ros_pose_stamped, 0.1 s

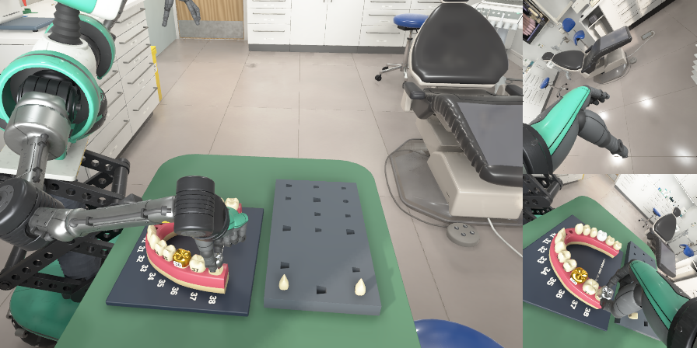R 394 -565 86, 0 0 -100, 39 92 0, 12, tips 16 27 124, 16 64 125, 7 45 63, -10 42 56, -22 42 51. L 408 435 279, 0 0 -100, -100 0 0, 96, tips 15 12 123, 21 -106 124, 4 -106 125, -13 -107 122, -28 -104 102. Base. Camera 365 -1063 584, 18 82 -55, 97 -22 -1
right_pose: {position: {x: 0.3941, y: -0.5653, z: 0.0858}, orientation: {x: -0.197, y: -0.980, z: 0.002, w: 0.000}}
right_gripper: {position: 0.0117}
right_thumb: {thumb_x: 0.0155, thumb_y: 0.0275, thumb_z: 0.1244}
right_index: {index_x: 0.0156, index_y: 0.0635, index_z: 0.1255}
right_middle: {middle_x: 0.0068, middle_y: 0.0447, middle_z: 0.0633}
right_ring: {ring_x: -0.0103, ring_y: 0.0418, ring_z: 0.0561}
right_little: {little_x: -0.0219, little_y: 0.0416, little_z: 0.0513}
left_pose: {position: {x: 0.4081, y: 0.4347, z: 0.2785}, orientation: {x: -0.707, y: 0.707, z: -0.002, w: 0.000}}
left_gripper: {position: 0.0960}
left_thumb: {thumb_x: 0.0150, thumb_y: 0.0120, thumb_z: 0.1231}
left_index: {index_x: 0.0211, index_y: -0.1057, index_z: 0.1242}
left_middle: {middle_x: 0.0040, middle_y: -0.1062, middle_z: 0.1253}
left_ring: {ring_x: -0.0125, ring_y: -0.1069, ring_z: 0.1215}
left_little: {little_x: -0.0281, little_y: -0.1044, little_z: 0.1022}
base: {forward: 0.0000, left: 0.0000, turn_left: 0.000}

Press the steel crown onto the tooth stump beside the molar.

right_pose: {position: {x: 0.3942, y: -0.5652, z: 0.0830}, orientation: {x: -0.197, y: -0.980, z: 0.002, w: 0.000}}
right_gripper: {position: 0.0000}
right_thumb: {thumb_x: 0.0179, thumb_y: 0.0485, thumb_z: 0.1182}
right_index: {index_x: 0.0187, index_y: 0.0433, index_z: 0.1184}
right_middle: {middle_x: 0.0067, middle_y: 0.0447, middle_z: 0.0632}
right_ring: {ring_x: -0.0105, ring_y: 0.0420, ring_z: 0.0557}
right_little: {little_x: -0.0212, little_y: 0.0408, little_z: 0.0516}
left_pose: {position: {x: 0.4081, y: 0.4348, z: 0.2785}, orientation: {x: -0.707, y: 0.707, z: -0.002, w: 0.000}}
